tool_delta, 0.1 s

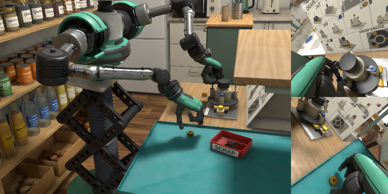R 135 514 933, 0 100 -1, 100 0 7, 30, tips 15 16 124, 15 77 126, 6 44 74, -10 40 66, -21 39 59. L 264 470 1200, 0 100 -1, -92 0 -39, 4, tips 18 -33 106, 18 -59 108, 6 -45 63, -10 -43 56, -22 -42 51. Base. Camera 558, -2 39 92, 100 5 0

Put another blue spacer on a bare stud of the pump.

R500500500500500500499t500501500i500499500m499500500r500500500l500500500 L500500502500500500496t500495498i501507497m500500500r500500500l500500500 B500500500
